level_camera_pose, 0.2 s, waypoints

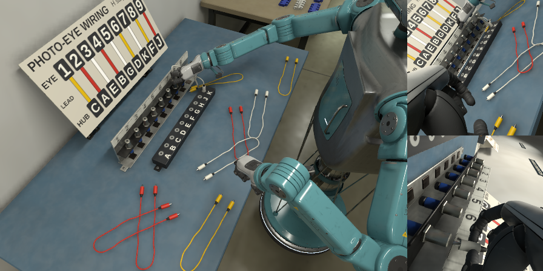R -132 770 882, -82 42 39, -49 -15 -86, 2, tips 17 34 106, 24 56 109, 7 46 62. L 120 715 370, 0 100 0, 59 0 -81, 14, tips 17 -26 107, 17 -68 107, 6 -43 75. Base. Camera 909, 0 80 60, 100 0 0
R467693471418542539451485414002t500500500i500500500m500500500 L530679342500600500559500419014t500500500i500500500m500500500 B500500500

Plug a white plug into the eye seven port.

R467695471417541539452484414000t502510495i496491494m500499500
